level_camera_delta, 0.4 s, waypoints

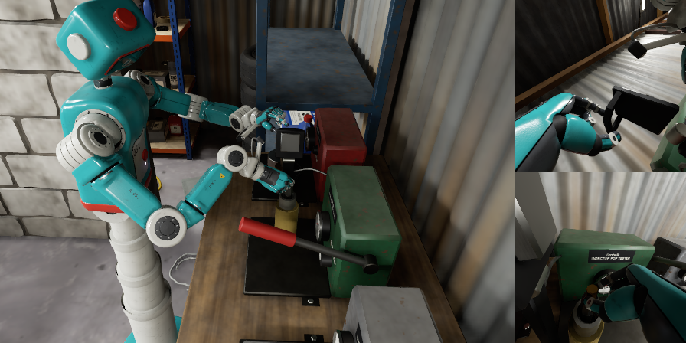R 79 538 721, 47 72 52, 78 -6 -62, 4, tips 12 21 82, 11 39 83, 5 30 41, -7 29 37, -14 27 34. L 71 444 824, 76 29 -58, -9 94 34, 16, tips 10 -13 82, 10 -49 83, 4 -28 49, -6 -27 44, -14 -26 40. Camera 720, 0 57 82, 100 -1 0

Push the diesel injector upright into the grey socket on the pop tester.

R500500500500500500506t500495500i500506500m500500500r500500500l500500500 L499500500500500500499t500500500i500500500m500500500r500500500l499500500
